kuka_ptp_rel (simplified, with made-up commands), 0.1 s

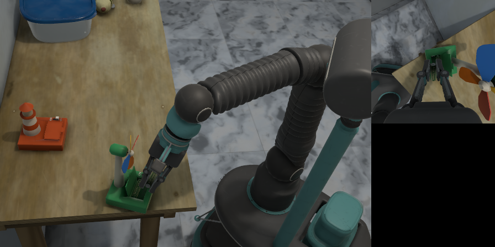R joints -70 0 90 -1 67 -39, 237 484 79, 14 37 -92, 92 28 26, 13. Torso joints 155. Camera -97 924 867, 35 -59 -72, -80 -60 10

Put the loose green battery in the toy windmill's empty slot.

PTP_REL {A1 -0.27, A2 0.25, A3 -0.35, A4 -0.35, A5 0.35, A6 -0.34}
GRIP(0.0)
